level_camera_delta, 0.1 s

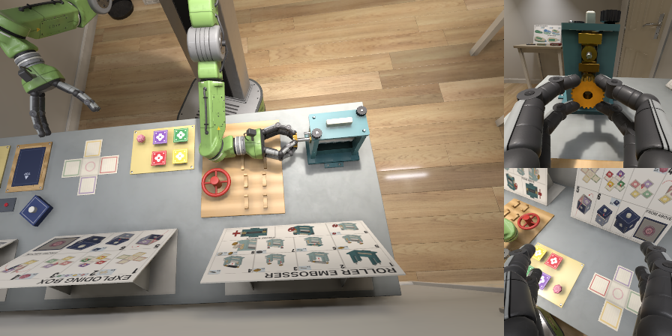R -582 652 398, 36 62 -70, -87 -5 -49, 126, tips 18 -74 147, 18 74 147, -18 74 147, -18 -74 147. L 31 842 389, 100 1 6, 6 0 -100, 17, tips 20 15 144, 18 -17 145, -18 -18 145, -18 17 145. Base. Camera 918, -11 94 34, 99 12 0

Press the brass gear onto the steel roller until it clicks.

R500500500500500500500r500500500 L501500500500500500485t498473485i502543471m502543472r502457471 B500500500
